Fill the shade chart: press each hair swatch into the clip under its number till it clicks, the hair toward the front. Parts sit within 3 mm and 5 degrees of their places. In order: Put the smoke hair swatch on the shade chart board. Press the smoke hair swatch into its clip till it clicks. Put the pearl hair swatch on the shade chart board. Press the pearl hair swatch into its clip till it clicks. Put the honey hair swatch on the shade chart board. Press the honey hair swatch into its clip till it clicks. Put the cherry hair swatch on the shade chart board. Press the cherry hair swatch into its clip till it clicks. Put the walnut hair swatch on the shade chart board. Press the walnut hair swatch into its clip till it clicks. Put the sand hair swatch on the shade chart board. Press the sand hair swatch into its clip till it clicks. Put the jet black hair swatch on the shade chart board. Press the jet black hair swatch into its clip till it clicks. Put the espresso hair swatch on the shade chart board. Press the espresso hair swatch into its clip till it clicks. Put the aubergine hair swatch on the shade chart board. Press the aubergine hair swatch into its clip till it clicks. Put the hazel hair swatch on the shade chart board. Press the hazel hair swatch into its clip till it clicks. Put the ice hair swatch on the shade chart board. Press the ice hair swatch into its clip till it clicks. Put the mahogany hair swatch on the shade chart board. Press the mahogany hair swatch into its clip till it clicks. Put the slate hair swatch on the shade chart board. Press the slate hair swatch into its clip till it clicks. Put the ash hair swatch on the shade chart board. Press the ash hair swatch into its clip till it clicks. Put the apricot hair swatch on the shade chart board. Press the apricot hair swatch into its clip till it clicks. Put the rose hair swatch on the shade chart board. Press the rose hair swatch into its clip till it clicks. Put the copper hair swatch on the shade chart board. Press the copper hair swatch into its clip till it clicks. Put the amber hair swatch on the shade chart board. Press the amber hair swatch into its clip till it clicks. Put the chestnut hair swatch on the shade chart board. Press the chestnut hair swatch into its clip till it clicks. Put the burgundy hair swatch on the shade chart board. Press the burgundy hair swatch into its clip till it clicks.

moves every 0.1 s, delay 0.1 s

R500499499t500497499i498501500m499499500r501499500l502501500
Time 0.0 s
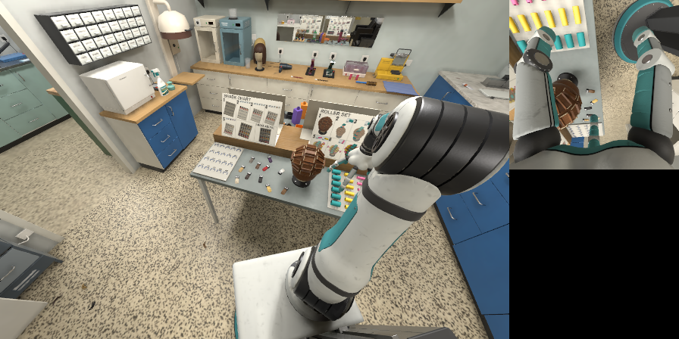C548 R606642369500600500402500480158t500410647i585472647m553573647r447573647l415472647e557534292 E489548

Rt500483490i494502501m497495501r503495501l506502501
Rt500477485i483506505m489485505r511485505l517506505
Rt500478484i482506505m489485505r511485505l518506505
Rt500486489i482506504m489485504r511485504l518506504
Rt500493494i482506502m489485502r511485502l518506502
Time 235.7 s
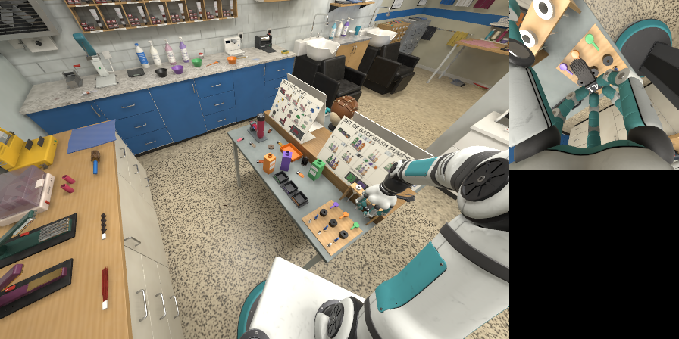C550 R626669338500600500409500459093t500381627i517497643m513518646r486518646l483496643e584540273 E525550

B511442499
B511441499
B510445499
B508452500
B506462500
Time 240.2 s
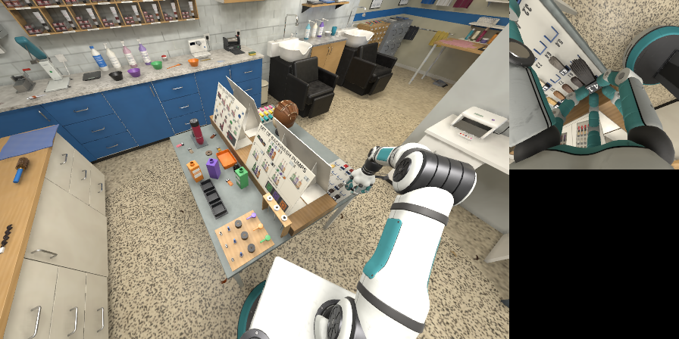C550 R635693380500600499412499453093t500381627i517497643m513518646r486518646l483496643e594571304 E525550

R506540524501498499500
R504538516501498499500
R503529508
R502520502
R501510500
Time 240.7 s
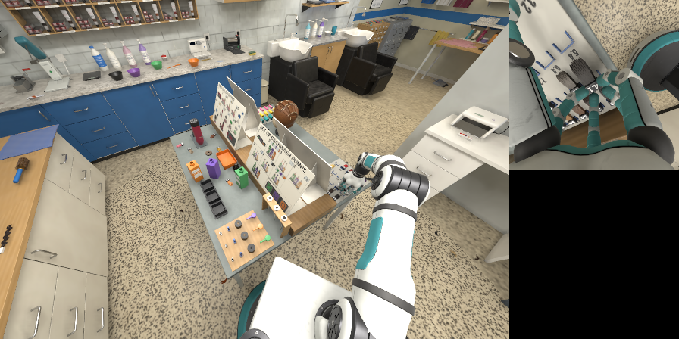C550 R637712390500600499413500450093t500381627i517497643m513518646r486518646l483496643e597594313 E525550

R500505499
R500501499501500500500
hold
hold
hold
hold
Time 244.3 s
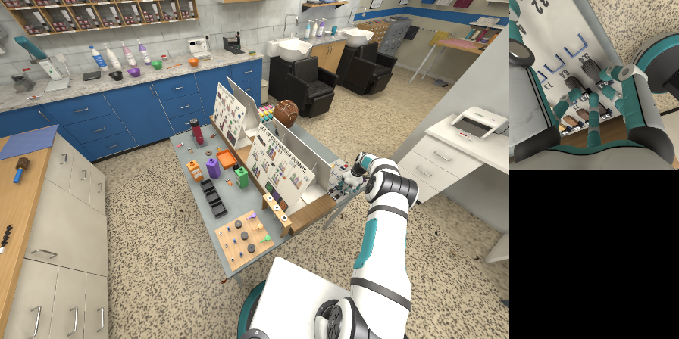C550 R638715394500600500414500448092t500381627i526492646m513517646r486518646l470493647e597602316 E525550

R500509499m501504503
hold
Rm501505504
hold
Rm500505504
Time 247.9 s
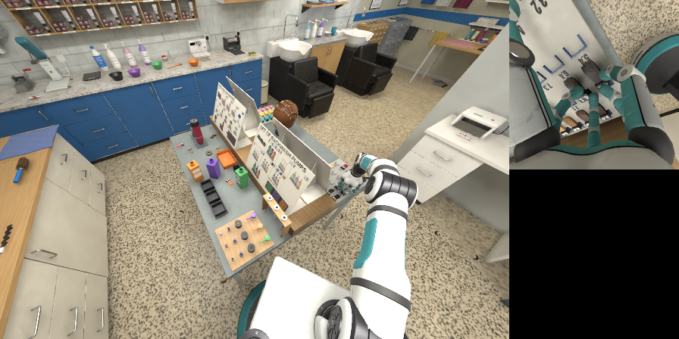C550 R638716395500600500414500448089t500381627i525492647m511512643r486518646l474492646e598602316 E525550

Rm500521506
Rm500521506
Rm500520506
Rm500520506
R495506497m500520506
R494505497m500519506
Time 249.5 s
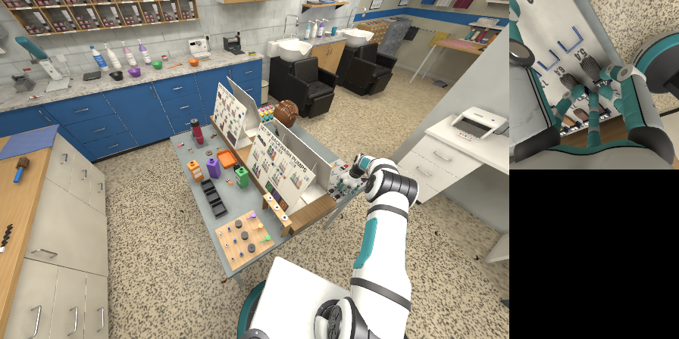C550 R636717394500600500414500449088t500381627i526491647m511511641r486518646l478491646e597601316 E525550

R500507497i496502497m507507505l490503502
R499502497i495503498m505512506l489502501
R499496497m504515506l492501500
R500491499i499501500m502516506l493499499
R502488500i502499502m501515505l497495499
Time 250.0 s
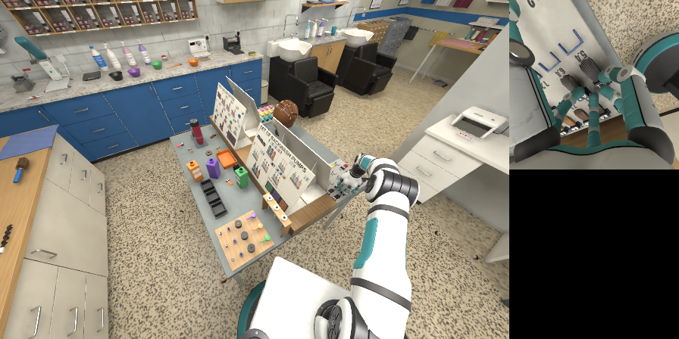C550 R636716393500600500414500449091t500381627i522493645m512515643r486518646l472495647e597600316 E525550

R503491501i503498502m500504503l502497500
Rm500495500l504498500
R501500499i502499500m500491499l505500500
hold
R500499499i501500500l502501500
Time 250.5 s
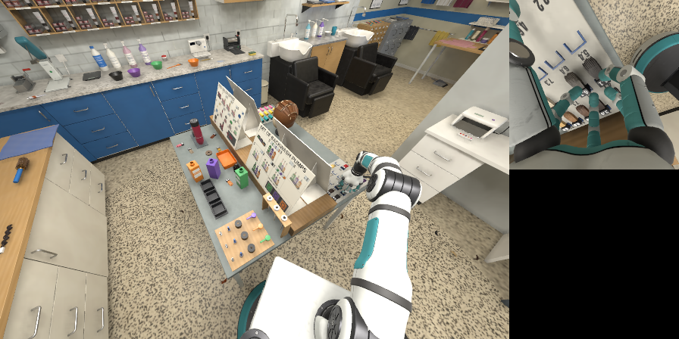C550 R637713394500600500414500448096t500381627i524492647m514522648r486518646l473491646e597599315 E525550

R502499500m500498499
R505499502
R505500502
hold
hold
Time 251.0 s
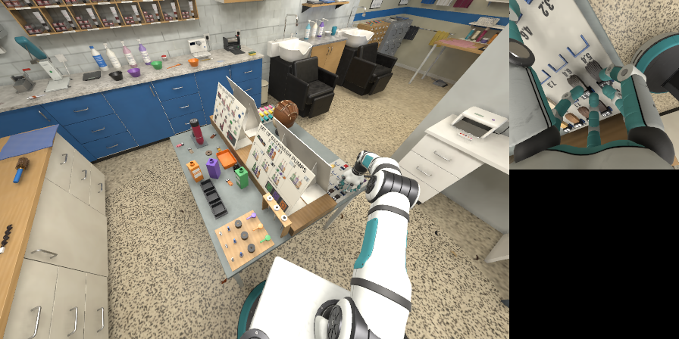C550 R639713395500600500414500448093t500381627i525492646m513518646r486518646l475492646e598601315 E525550

hold
hold
R496499493500499500500
R492499486500498500500
R491499485500498500500
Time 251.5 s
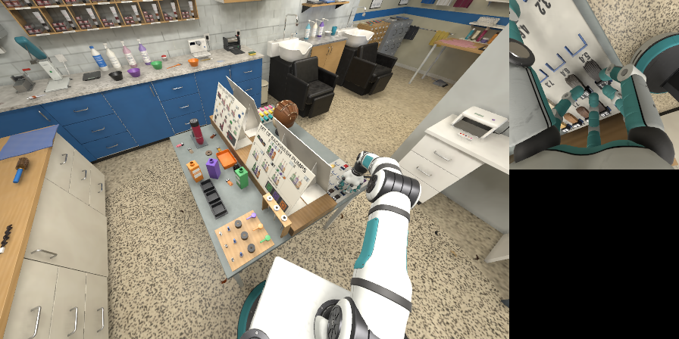C550 R637713393500600500415500448093t500381627i525492646m513518646r486518646l475492646e597600315 E525550

R492501487
R495505492
R499507497
R500509498
R500507499
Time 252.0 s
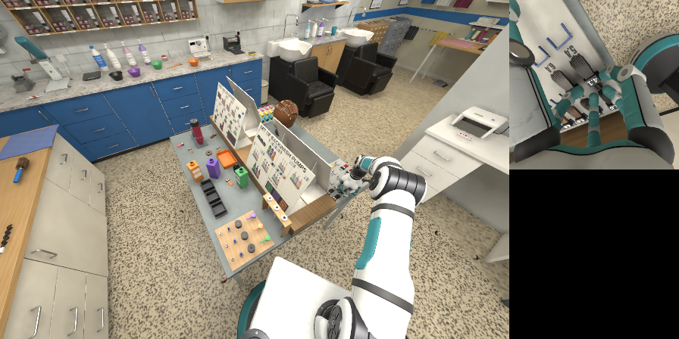C550 R635716389500600500416500446093t500381627i525492646m513518646r486518646l475492646e597595314 E525550

R500504499
R500502498l499499501
Rl497498502
Rl495498503
Rl493498503
Rl491498504
Ri493502500l494498502
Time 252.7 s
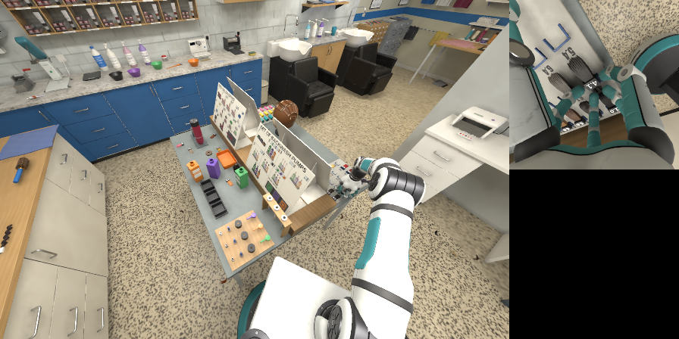C550 R635718389500600500416500446093t500381627i525492646m513518646r486518646l476492647e597596315 E525550

Ri490503498l497499501
Ri486504493l498500500
Ri486504493l506502500
Ri487504492l506502501
Ri487504492
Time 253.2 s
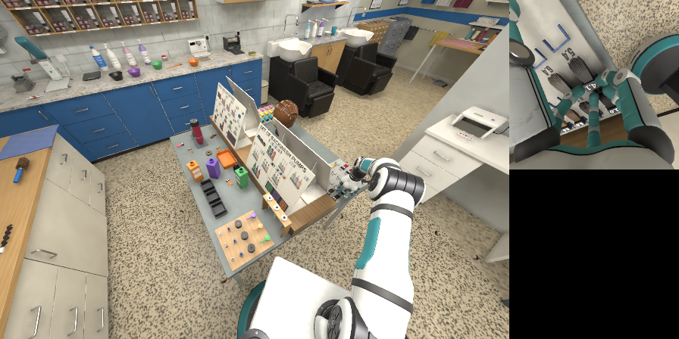C550 R635718389500600500416500446093t500381627i515495643m513518646r486518646l478493647e597596315 E525550

Ri487504492l505501500
hold
Ri488503492l506501499
Rl506502499
Ri488502493l507502499
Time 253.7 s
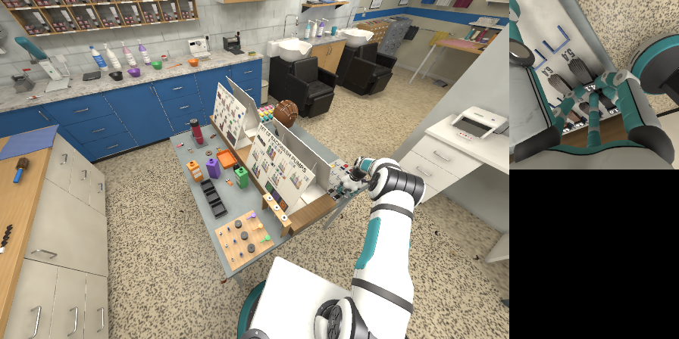C550 R635718389500600500416500447093t500381627i514497642m513518646r486518646l479494649e597597315 E525550

hold
hold
R499498500500497500500
R500495500500495500500
R501496499
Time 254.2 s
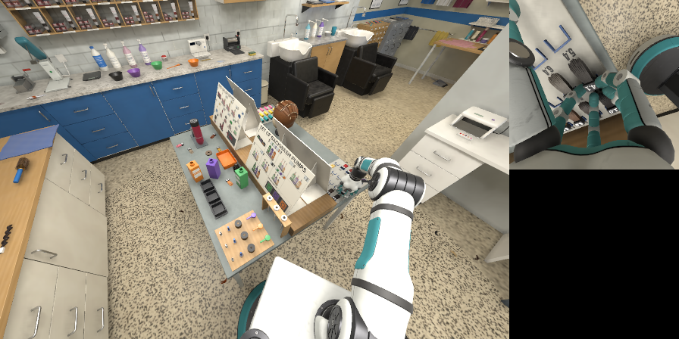C550 R635717389500600500417500444093t500381627i513497642m513518646r486518646l478495651e597596315 E525550

R502497498
hold
hold
R501499499
hold
hold
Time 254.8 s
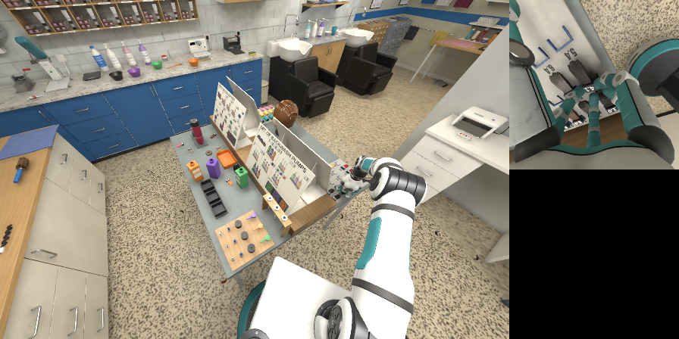C550 R636716389500600500418500443093t500381627i511498641m513518646r486518646l476495651e597596314 E525550

hold
R501501498
R502502497500501500500
R502502497
R501501498
R500502498
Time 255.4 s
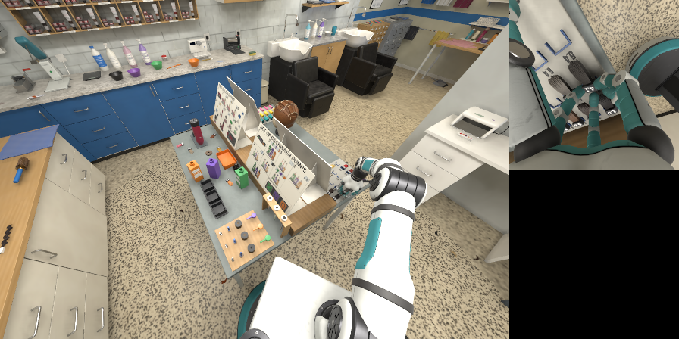C550 R637717389500600500417500444093t500381627i511498641m513518646r486518646l476496651e598596314 E525550

hold
hold
hold
hold
Ri506498500l496492500
Rl497489499
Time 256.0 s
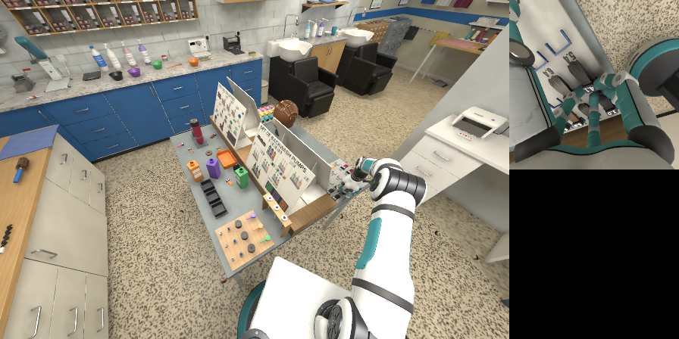C550 R637717389500600500417500444093t500381627i511498641m513518646r486518646l476496651e598596314 E525550

R500501498500500500500i506497500l497487499
Ri506497500l497488499
Ri506498499l495493499
Ri507498499l492502499
Ri508498500l490509499
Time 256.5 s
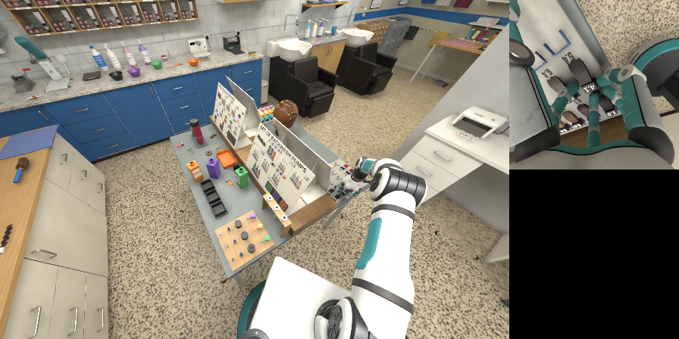C550 R637718388500600500417500444093t500381627i520494640m513518646r486518646l472482649e598596314 E525550

Ri508498501l493510498
Rl501512497
Rl507514495
Rl509514496
Rl508509498
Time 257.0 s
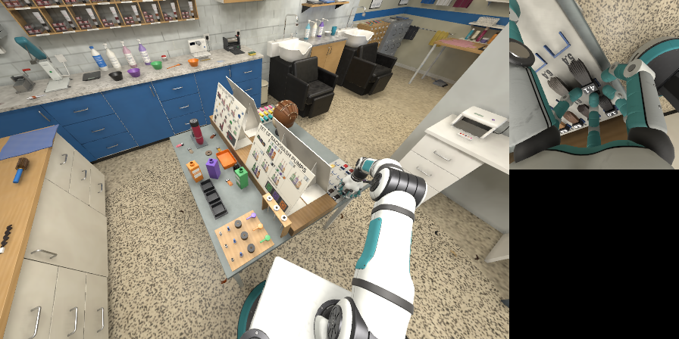C550 R637718388500600500417500444093t500381627i528492641m513518646r486518646l472497645e598597314 E525550

Ri498500502l503497501
Ri497500502l498489503
R500497499i498500502l494485504
R500490499500501500500i499500502l491484504
R500484500i500500502l497496501
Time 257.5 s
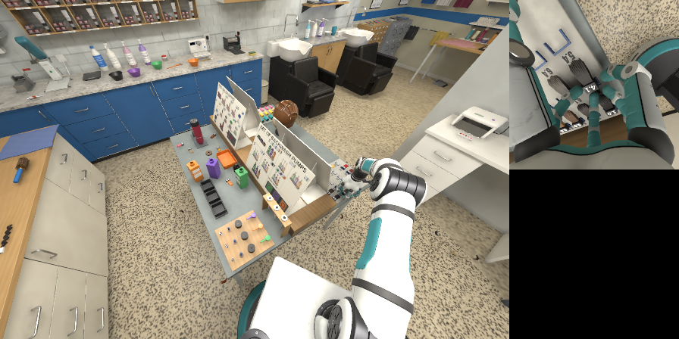C550 R637717388500600500417500444093t500381627i527492643m513518646r486518646l472488647e598596314 E525550

R502485506500502500500i499500502l501503499
R504490512500503500500i499500502l504507498
R504498516500503500500l503505499
R504503515500503500500i499500501
R501507507
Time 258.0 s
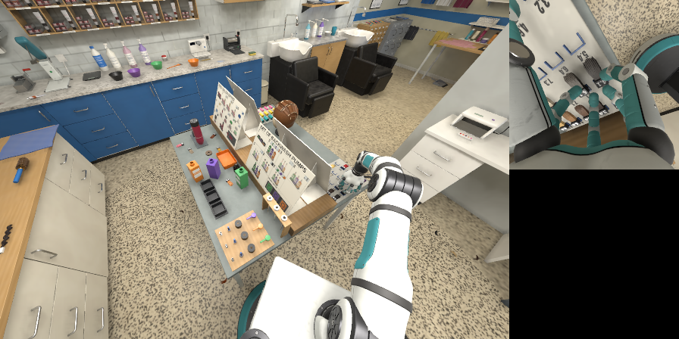C550 R638713394500600500415500448093t500381627i526492646m513518646r486518646l472490647e597598315 E525550

R499508499
R497508495
R497507495
R497509496m501503503
R498509497
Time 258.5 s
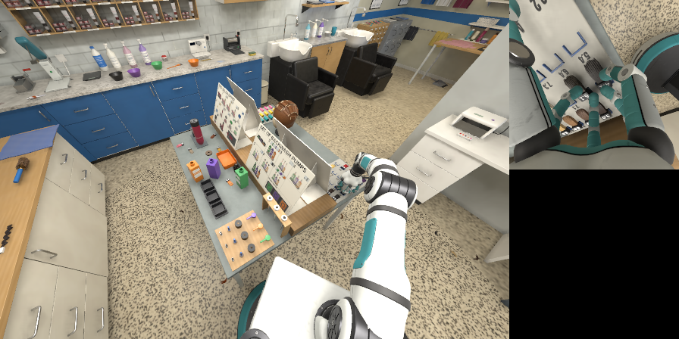C550 R637716395500600500414500449090t500381627i526492646m511514643r486518646l473491647e597602316 E525550

Rm501506504
Rm501509505
Rm502511505
Rm502513506
R499505499m503515505
R501498500m503515505
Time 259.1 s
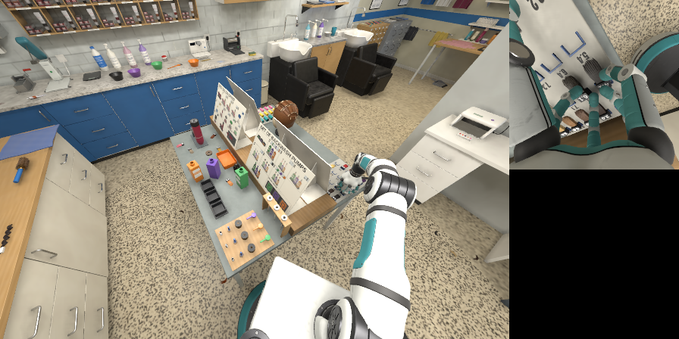C550 R637716395500600499414500448090t500381627i526492646m511514643r486518646l473491647e597603317 E525550

R501487500501501500500m503516505
R500470498501506500500
R500455494501513500500m502500502
R499450487500521500500m501492500
R498452481500526500500m500490499
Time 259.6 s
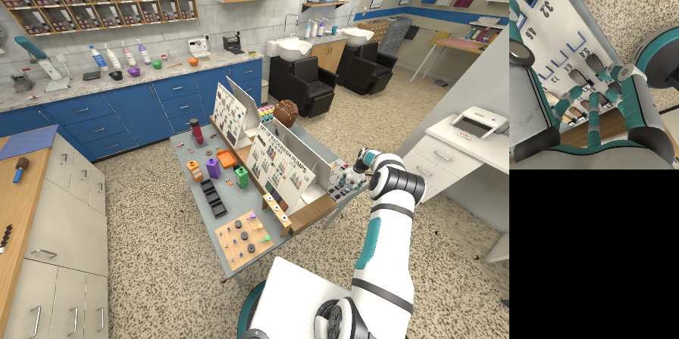C550 R637705394500600500410500457099t500381627i526492646m514529648r486518646l473491647e596593314 E525550

R497458476500528500500
R497464471500529501500m499496499
R497469468499530501500m499498499
R496473465499530500500
R495478462499529500500
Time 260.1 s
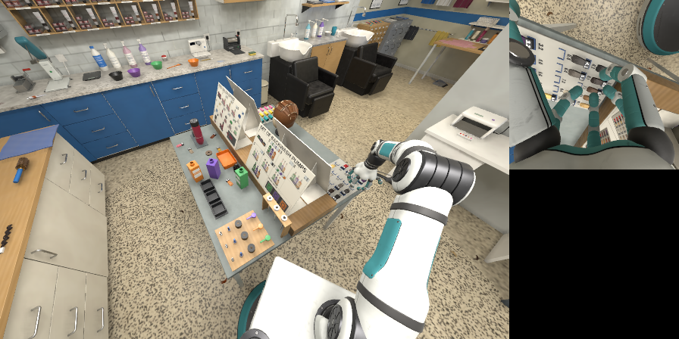C550 R636684381500600501400500508094t500381627i526492646m514519647r486518646l473491647e593570303 E525550

R495482460500529501500
R495485457500529501500
R495487454499528500500
R494490452499526500500
R494493453499523500500
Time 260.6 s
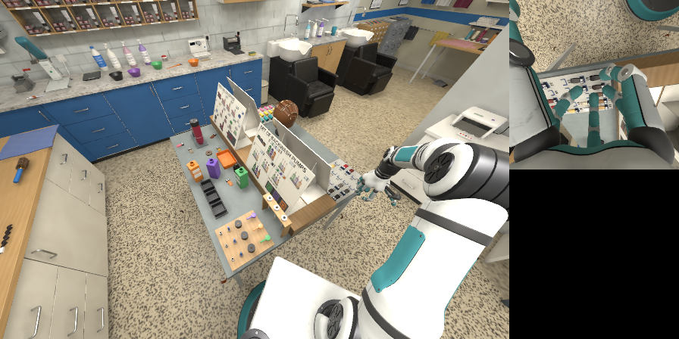C550 R633675359500600501419500559093t500381627i526492646m513518647r486518646l473491647e589552288 E525550

R495495460499515500500
R496497471499507501500
R499498485500503501500
R500499496
hold
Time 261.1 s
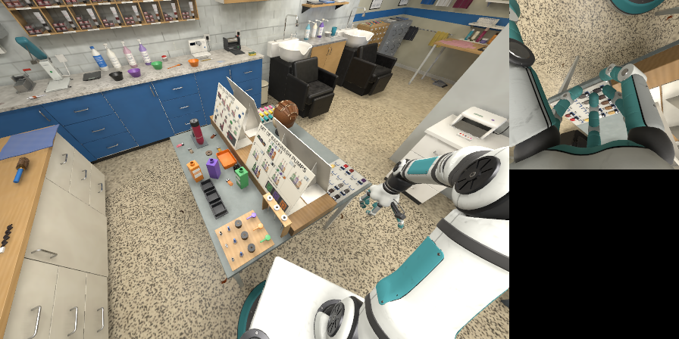C550 R631672342500600500437499577093t500381627i526492646m513518647r486518646l473491647e586544278 E525550

hold
hold
hold
B498502500
B493507500
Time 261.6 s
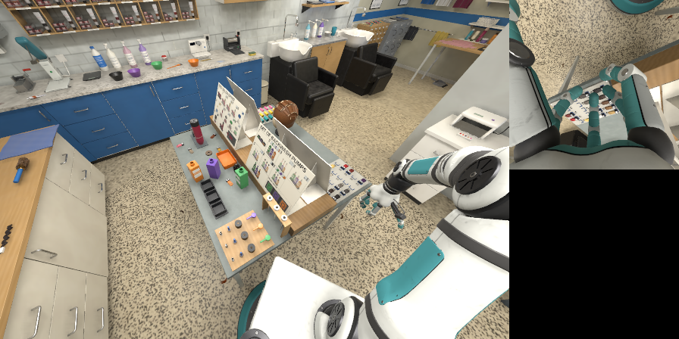C550 R631672342500600500437500577093t500381627i526492646m513518647r486518646l473491647e586544278 E525550

R499499498 B486514500
B480520500
B474525500
B469530500
B465535501
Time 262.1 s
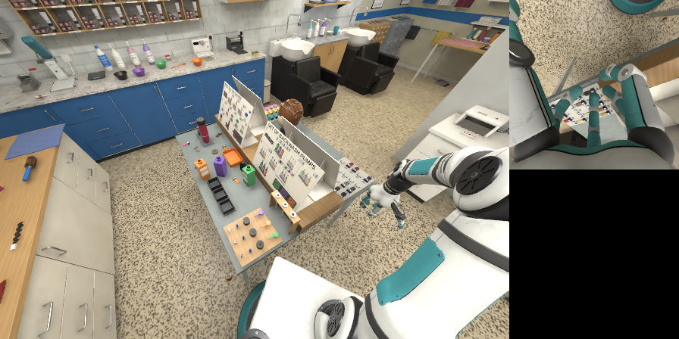C550 R631672341500600500437499577093t500381627i526492646m513518647r486518646l473491647e588544278 E525550

B462538501
B459540500
B458541500
B458541500
B459540500
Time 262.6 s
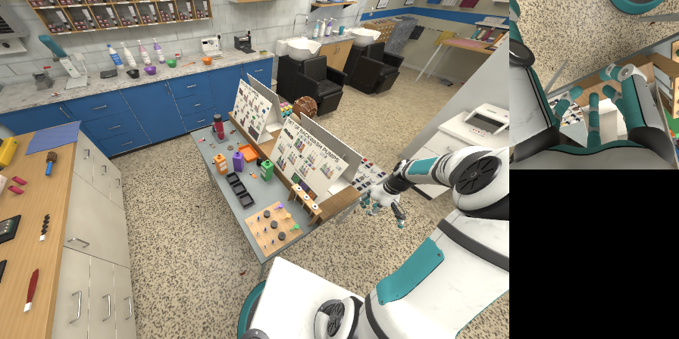C550 R631672341500600500437500577093t500381627i526492646m513518647r486518646l473491647e589544279 E525550

B461538500
B464535501
B468532501
B473527500
B478522500
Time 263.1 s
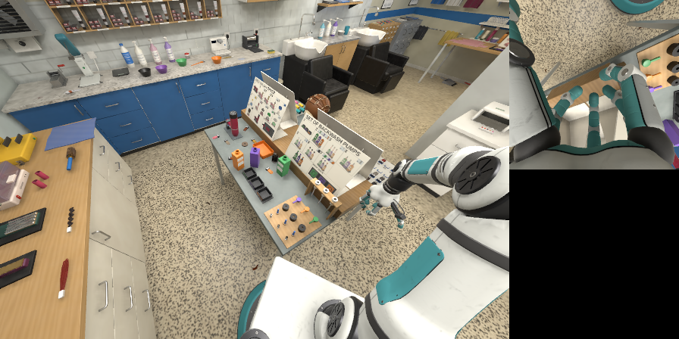C550 R632672342500600500437500577093t500381627i526492646m513518647r486518646l473491647e589544279 E525550

B484516500
B491509500
B496504500
B498508500
B497519500
